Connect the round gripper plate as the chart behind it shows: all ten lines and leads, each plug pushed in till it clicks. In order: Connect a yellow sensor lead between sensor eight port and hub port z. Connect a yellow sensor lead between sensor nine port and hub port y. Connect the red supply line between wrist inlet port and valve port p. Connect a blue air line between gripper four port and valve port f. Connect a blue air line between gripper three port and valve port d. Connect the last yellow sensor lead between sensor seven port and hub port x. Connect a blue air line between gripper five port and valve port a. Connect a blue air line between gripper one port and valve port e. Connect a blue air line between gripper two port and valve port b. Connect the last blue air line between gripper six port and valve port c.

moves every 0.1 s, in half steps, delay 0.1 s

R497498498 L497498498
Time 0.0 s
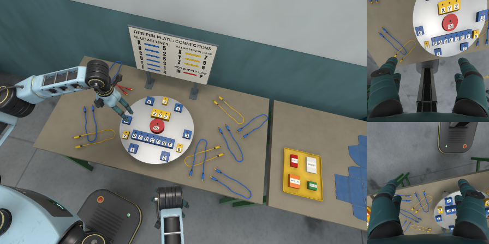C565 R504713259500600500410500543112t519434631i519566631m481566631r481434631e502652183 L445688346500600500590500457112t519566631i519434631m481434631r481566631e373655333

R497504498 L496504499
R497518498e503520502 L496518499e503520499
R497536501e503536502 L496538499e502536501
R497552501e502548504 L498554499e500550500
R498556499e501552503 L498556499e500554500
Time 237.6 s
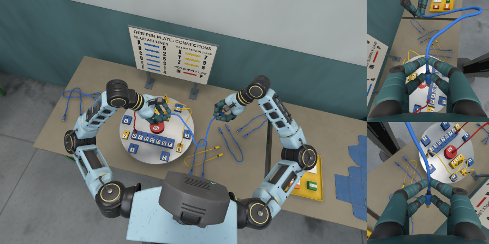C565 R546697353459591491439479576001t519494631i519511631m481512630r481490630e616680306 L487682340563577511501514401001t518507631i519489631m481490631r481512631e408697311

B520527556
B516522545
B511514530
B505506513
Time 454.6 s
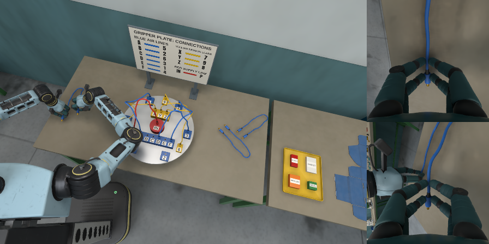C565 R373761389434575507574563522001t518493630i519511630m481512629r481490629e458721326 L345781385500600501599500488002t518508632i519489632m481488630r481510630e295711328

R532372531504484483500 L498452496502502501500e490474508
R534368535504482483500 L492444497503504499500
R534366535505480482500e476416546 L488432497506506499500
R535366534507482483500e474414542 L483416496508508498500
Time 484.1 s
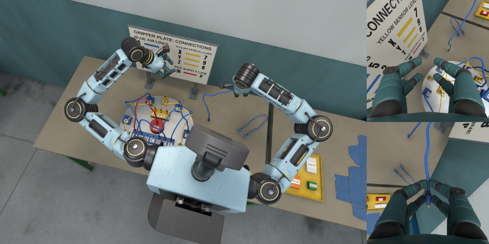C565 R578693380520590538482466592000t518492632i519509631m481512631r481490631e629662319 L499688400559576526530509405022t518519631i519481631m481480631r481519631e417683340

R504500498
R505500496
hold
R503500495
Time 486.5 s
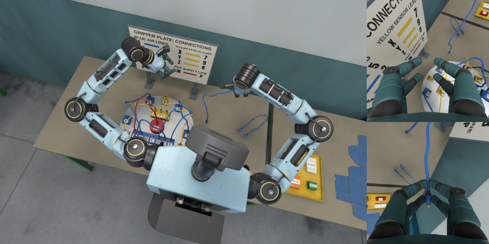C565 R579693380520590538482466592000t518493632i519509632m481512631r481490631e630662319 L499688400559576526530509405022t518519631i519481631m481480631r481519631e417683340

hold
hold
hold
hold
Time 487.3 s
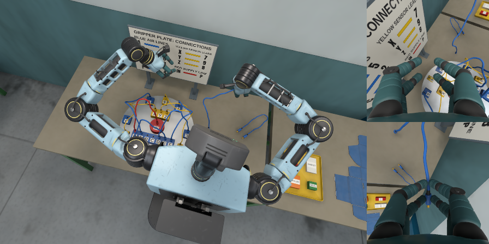C565 R579693380520590538482466592000t518493632i519509632m481512631r481490631e630662319 L499688400559576526530509405022t518519631i519481631m481480631r481519631e417683340

hold
hold
hold
hold
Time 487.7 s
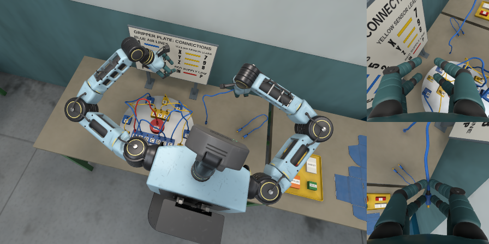C565 R579693380520590538482466592000t518493632i519509632m481512631r481490631e630662319 L499688400559576526530509405022t518519631i519481631m481480631r481519631e417683340

hold
hold
hold
hold
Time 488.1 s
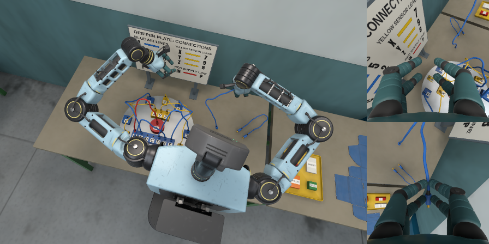C565 R579693380520590538482466592000t518493632i519509632m481512631r481490631e630662319 L499688400559576526530509405022t518519631i519481631m481480631r481519631e417683340

hold
hold
hold
hold
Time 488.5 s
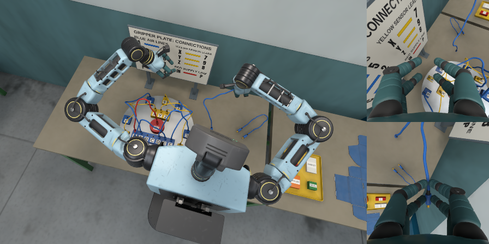C565 R579693380520590538482466592000t518493632i519509632m481512631r481490631e630662319 L499688400559576526530509405022t518519631i519481631m481480631r481519631e417683340

hold
hold
hold
hold
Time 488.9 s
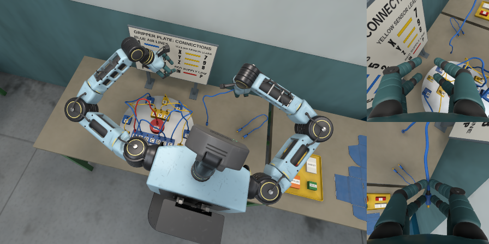C565 R579693380520590538482466592000t518493632i519509632m481512631r481490631e630662319 L499688400559576526530509405022t518519631i519481631m481480631r481519631e417683340

hold
hold
hold
hold
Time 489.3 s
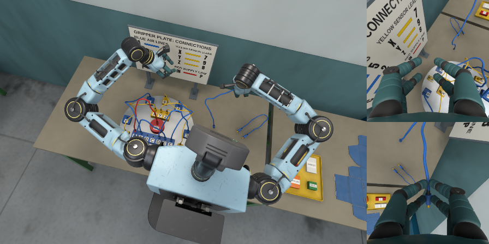C565 R579693380520590538482466592000t518493632i519509632m481512631r481490631e630662319 L499688400559576526530509405022t518519631i519481631m481480631r481519631e417683340

hold
hold
hold
hold
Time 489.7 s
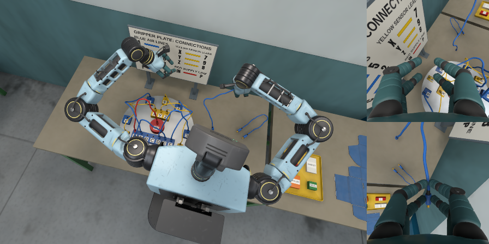C565 R579693380520590538482466592000t518493632i519509631m481512631r481490631e630662319 L499688400559576526530509405022t518519631i519481631m481480631r481519631e417683340

hold
hold
hold
hold
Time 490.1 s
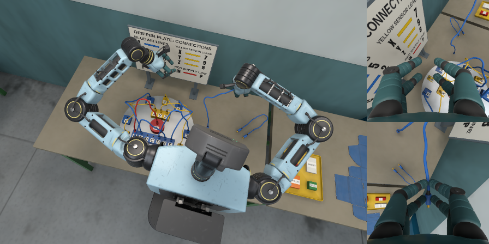C565 R579693380520590538482466592000t518493631i519509631m481512631r481490631e630662319 L499688400559576526530509405022t518519631i519481631m481480631r481519631e417683340

hold
hold
hold
hold
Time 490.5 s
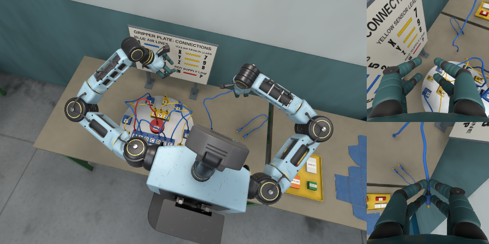C565 R579693380520590538482466592000t518493631i519509631m481512631r481490631e630662319 L499688400559576526530509405022t518519631i519481631m481480631r481519631e417683340

hold
hold
hold
hold
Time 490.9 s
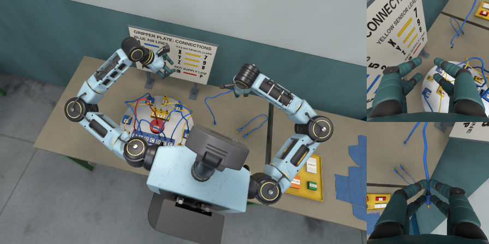C565 R579693380520590538482466592000t518493631i519509632m481512631r481490631e630662319 L499688400559576526530509405022t518519631i519481631m481480631r481519631e417683340

hold
hold
hold
hold
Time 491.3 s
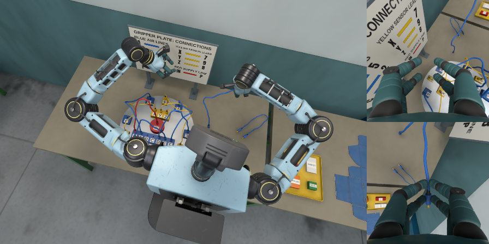C565 R579693380520590538482466592000t518493631i519509632m481512631r481490631e630662319 L499688400559576526530509405022t518519631i519481631m481480631r481519631e417683340

hold
hold
hold
hold
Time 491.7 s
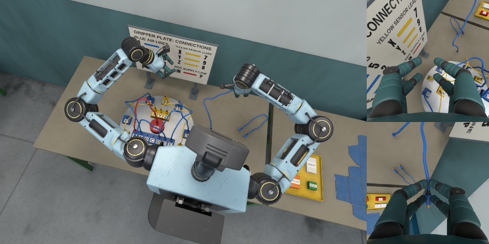C565 R579693380520590538482466592000t518493631i519509632m481512631r481490631e630662319 L499688400559576526530509405022t518519631i519481631m481480631r481519631e417683340

hold
hold
hold
hold
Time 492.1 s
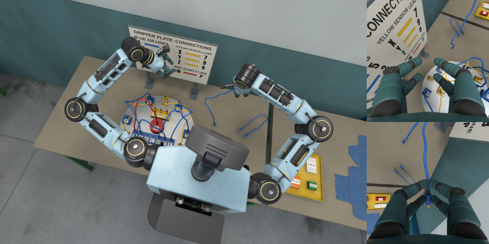C565 R579693380520590538482466592000t518493631i519509632m481512631r481490631e630662319 L499688400559576526530509405022t518519631i519481631m481480631r481519631e417683340

hold
B499500500
B493498501
B484496502
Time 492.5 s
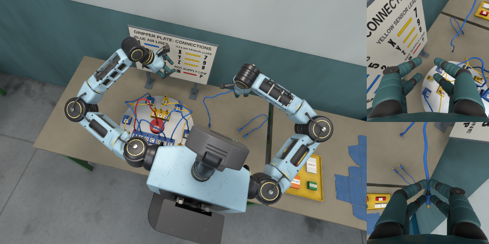C565 R579693380520590537482466592000t518493631i519509632m481512631r481490631e630662317 L499688399559576526530509405022t518519631i519481631m481480631r481519631e417683339

R501496491502500501500 B473493503
B464491503
L501494488 B455489504
B448487506
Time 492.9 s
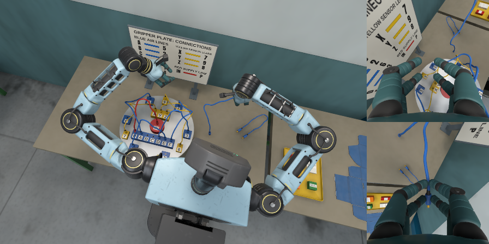C565 R577693364520590538481465592000t518493631i519509632m481512631r481490631e629662303 L497688383559576527531509405022t518519631i519481631m481480631r481519631e416683322

B443485506
B439484506
B437484507
B436484507
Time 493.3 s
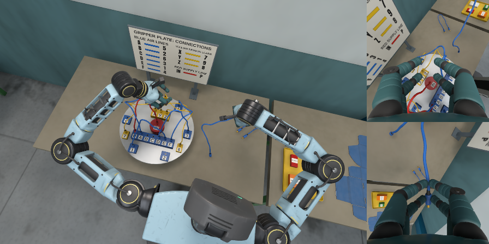C565 R575693337519590539479465591000t518493631i519509632m481512631r481490631e628662277 L495688355558576528533509406022t518519631i519481631m481480631r481519631e415683292

B437484506
B440485506
B444486506
B450487505
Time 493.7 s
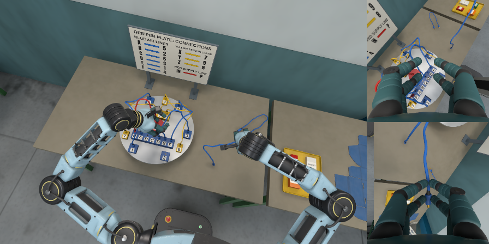C565 R574693310518590539478465591000t518493631i519509632m481512631r481490631e628662252 L493688326558576529535509407022t518519631i519481631m481480631r481519631e414683263

B458489505
B466492504
B475494503
B485496501
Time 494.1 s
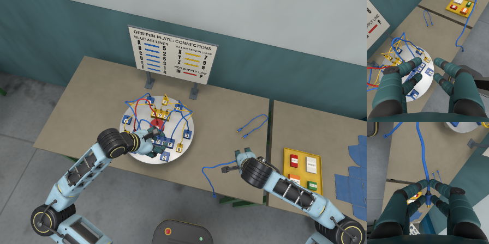C565 R573693295518590539476465591000t518493631i519509632m481512631r481490631e628662237 L492688310557576530536509407022t518519631i519481631m481480631r481519631e414683246

hold
hold
hold
hold
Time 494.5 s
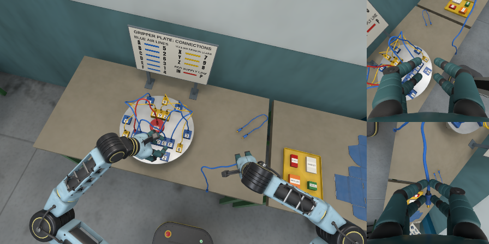C565 R573693295518590539476465591000t518494631i519509632m481512631r481490631e628662236 L492688310557576530536509407022t518519631i519481631m481480631r481519631e414683244

hold
Ri500465476
hold
hold
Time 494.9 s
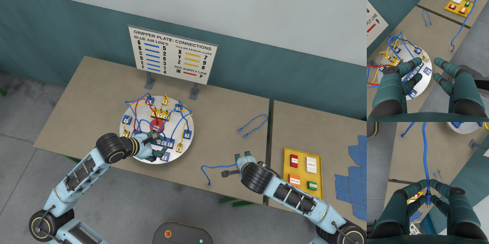C565 R573693294518590539476465591000t518494631i519509632m481512631r481490631e628662236 L492688309558576530536509407022t518519631i519481631m481480631r481519631e414683244

hold
hold
hold
hold
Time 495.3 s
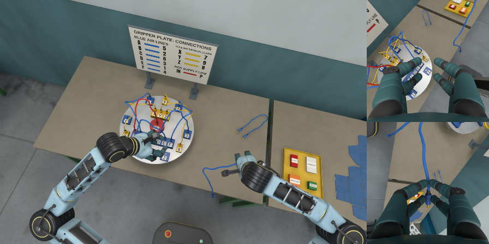C565 R573693294518590539476465591000t519494631i519509632m481512631r481490631e628662236 L492688309557576530536509407022t518519631i519481631m481480631r481519631e414683244

hold
hold
hold
hold
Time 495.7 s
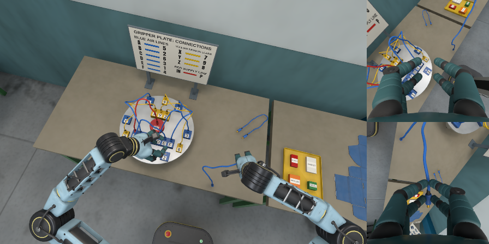C565 R573693294518590539476465591000t519494631i519509632m481512631r481490631e628662236 L492688309557576530536509407022t518519631i519481631m481480631r481519631e414683244

R500496500497514505500 L503500495500498500500
R498492503490528510500e480484508 L504500493497496501500
R496488509485544519500e469476510 L504502493496494502500
R495486514484556523500e467480514 L506504495496492502500
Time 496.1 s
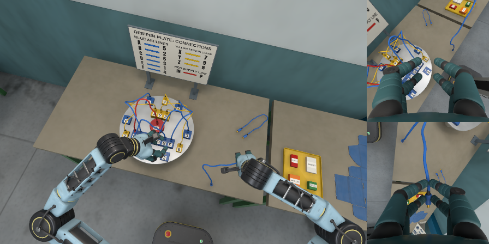C565 R573692295518593532491469595000t519494631i519509632m481512631r481490631e625660237 L493688308557577530538508408022t518519631i519481631m481480631r481519631e414683244

R496486517485564526500e467490516 L507506493494490501500
R496488517488566528500e472496517 L510506492494490501500
R497490515491568528500 L508508491494488501500
R498492513494570527500 L508508491494488501500
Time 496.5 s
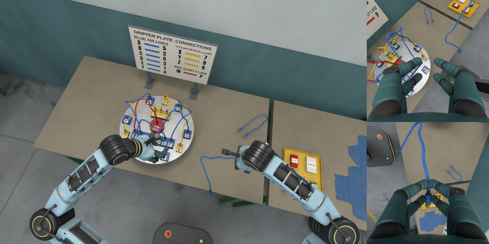C565 R571690298512598518534479592000t518494631i519509632m481512631r481490631e620659239 L493690308554578531543506410022t518519631i519481631m481480631r481519631e414682245

R497492512498572525500 L508510491494488501500
R495494511499574523500 L510512492494488501500
R492496512501576523500 L510514492496488502500
R490502510503576521500e495502504 L508514491496488502500
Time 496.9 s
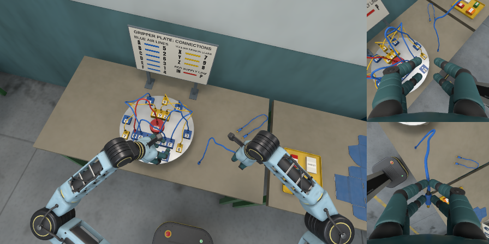C565 R570689300504599512573489568000t518494631i519509632m481512631r481490631e618660241 L495692307551580532550503414022t518519631i519481631m481480631r481519631e415683245

R490510508504576519500e500500500 L510518490493486503500
R489522505503576517500 L510524490493484503500
R489548502505568513500 L512534489493480503500
R491576499505558511500 L512542489495478504500
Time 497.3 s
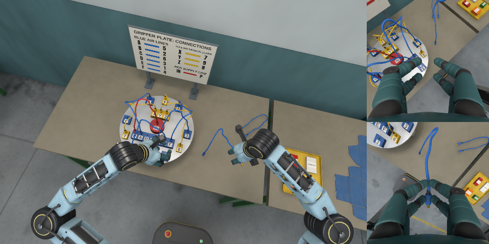C565 R568693302499599514596497528000t518494631i519509632m481512631r481490631e619660241 L496696306547582534558501419022t518519631i519481631m481480631r481519631e415683245

R495600497504540508500 L512546489495478504500
R498614496501524506500 L511546491495478504500
R499620494498512503500 L510546492497480505500
R503622495496506502500 L509544494497480505500
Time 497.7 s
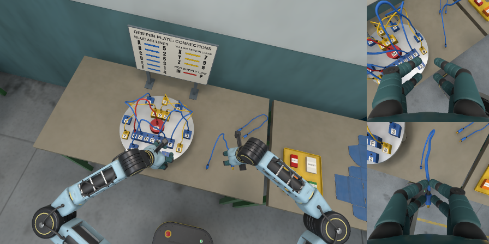C565 R567712302499599515600500509000t518495631i519509632m481512631r481490631e622669242 L498705305540584537569500427022t518519631i519481631m481480631r481519631e415684246

R506622495494504501500 L511544495497482505500
R508622496493504500500 L509542497496482502500
R511622495491504499500 L511540498496484502500
R512622496491504499500e494550508 L511538498496484502500
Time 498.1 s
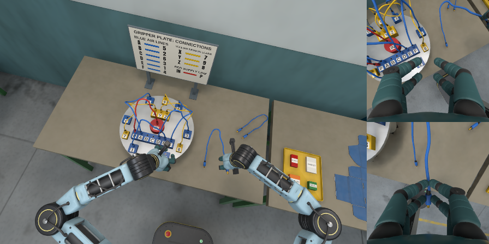C565 R568734302499599510600500507000t518495631i519509632m481512631r481490631e624679243 L499713304534585539576500435022t518519631i519481631m481480631r481519631e416686247

R514622497491502499500 L510536500498484503500e513508516
R515622496490502500500 L509536501498484503500e512504515
R515622496490504500500 L511538502496484502500
R515622496491504499500 L512542503496484502500
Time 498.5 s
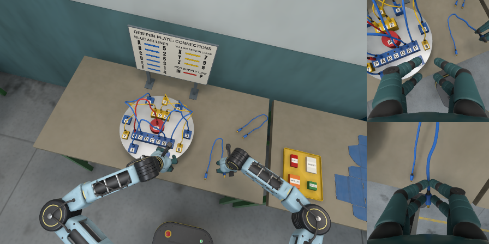C565 R570756301500600503600500505000t518495630i519509632m481512631r481490631e622688244 L501720305528587541582500443022t518519631i519481631m481480631r481519631e418687250

R512620496 L513552506495480504500
R509614497497502501500 L515560510493476503500
R507596497 L515554510494478501500
R504576498t500522487 L512544508494482501500
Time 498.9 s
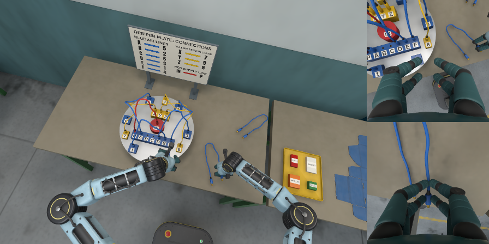C565 R572777301500600500600500503000t518495630i519509632m481512631r481490631e618698245 L503730307522589540589499454022t518519631i519481631m481480631r481519631e422690254

R501554498 L509530504497488501500
R501538498 L505522503499492502500
R501520496 L504512501
R501508498 L503504499500498500500
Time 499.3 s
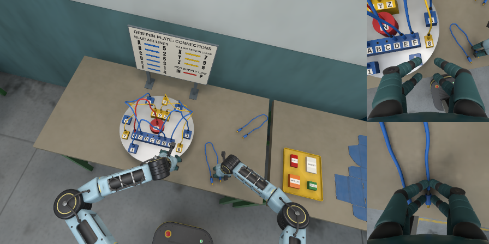C565 R572785301500600500600500503000t518496630i519509632m481512631r481490631e617702245 L504734308519590540591499460022t518519631i519481631m481480631r481519631e424692256

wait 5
L502498497
hold
hold
R499500497t500518489i500468479m500470482r500529482
R499502497t500506496i500483490m500484492r500515492
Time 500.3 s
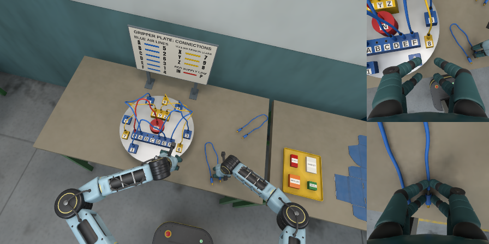C565 R572785301500600500600500503000t518496630i519510632m481512631r481490631e617703245 L504734308519590540592498460022t518519631i519481631m481480631r481519631e424692256

Rt500490500i500502498m500501499r500497499
Rt500485501i500509499m500507500r500491500
Rt500483501i500512499m500508500r500490500
Rt500489501i500512500m500508500r500491500
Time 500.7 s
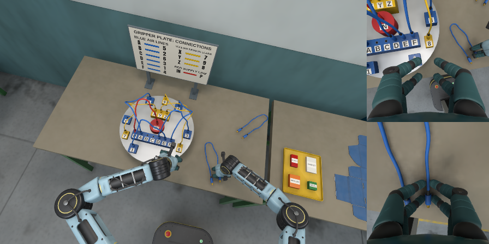C565 R572785301500600500600500503016t518483631i519516631m481517631r481483631e616703245 L504734308519590540592498460022t518519631i519481631m481480631r481519631e424692256

Rt500497500i500505500m500504500r500496500
Rm500501500r500500501
Rt500502499i500496499m500496499r500504499
Rt500499500i500501500m500501500r500499500
R501502498500496500500t500504499i500494499m500494499r500506498
R500504500500492500500t500507498i500490497m500490497r500510497
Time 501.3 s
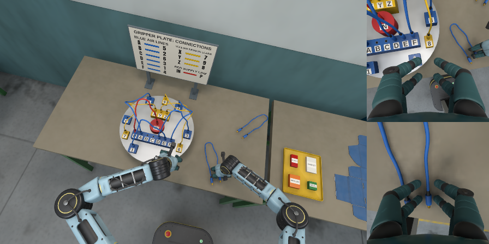C565 R572785301500600500600500503024t518480630i519520630m481519630r481480630e616703245 L504734308519590540592498460022t518519631i519481631m481480631r481519631e424692256

R500506500t500509498i500486496m500486496r500514496
R500508500500494500500i500490497m500490497r500510497
Rt500502500i500497500m500496499r500504499
R503508499t500493503i500512504m500508503r500492503
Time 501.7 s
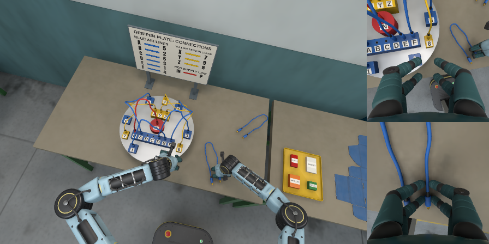C565 R572786302500600500600500507004t518488628i519508627m481513629r481487629e615703245 L504734308519590540592498460022t518519631i519481631m481480631r481519631e424692256

R503508499500500500500t500491503i500514504m500509503r500491503
Rt500490503m500510503r500490503
Rt500491503i500509503m500510503r500490503
Rt500492502i500507502
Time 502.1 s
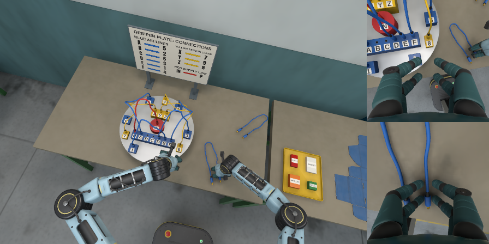C565 R572785302500600500600500507018t518483630i519517630m481517630r481483630e615703245 L504734308519590540592498460022t518519631i519481631m481480631r481519631e424692256

Rt500492502i500507502m500508502r500492502
Rt500501501i500498501m500499501r500501501
Rt500504500i500496500m500496500r500504500
Rt500505500i500495500
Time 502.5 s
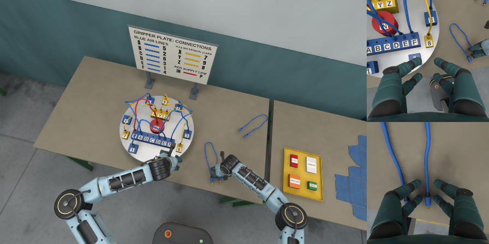C565 R572785302500600500600500507022t518481632i519519631m481519631r481481631e615703245 L504734308519590540592498460022t518519631i519481631m481480631r481519631e424692256

R502514497t500506500i500494500m500494500r500506500
Rt500505500i500494500
Rt500505500m500495500r500505500
Rt500506500i500494500m500495500r500505500
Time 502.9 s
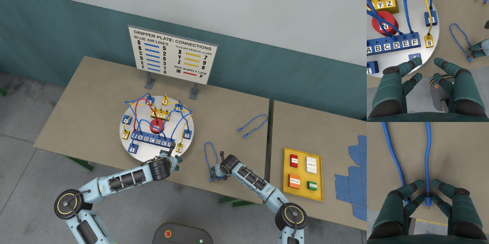C565 R571785302500600500600500508011t518486631i519514631m481515631r481486631e615703245 L504734308519590540592498460022t518519631i519481631m481480631r481519631e424692256

Rt500505500i500494500m500495500r500505500
Rt500505500m500499500r500501500
Rt500506500i500494500
Ri500494500
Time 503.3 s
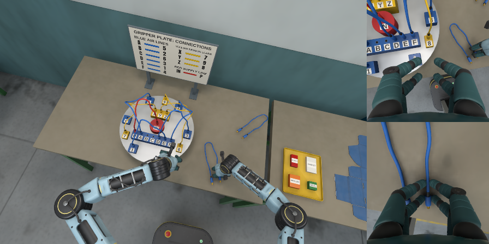C565 R571785302500600500600500508003t518491632i519510632m481514632r481487631e615703245 L504734308519590540592498460022t518519631i519481631m481480631r481519631e424692256

Rt500507499
Rt500503498i500496498m500497499r500502499
Rt500512494i500483492m500484494r500515494
Rt500520489i500471483m500472486r500527486
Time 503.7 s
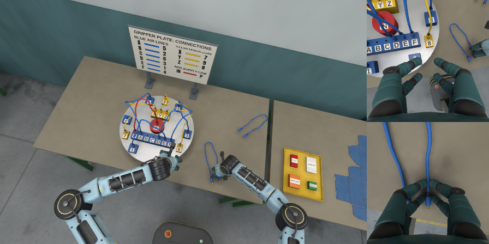C565 R571785302500600501600500508002t518491632i519510632m481513631r481488631e616703245 L504734308519590540592498460022t518519631i519481631m481480631r481519631e424692256

Rt500526485i500464476m500466479r500534479
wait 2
R503510495 L512514493508512506500
R505506496 L523530487517524511500
R505500496497500501500 L539550478526540518500
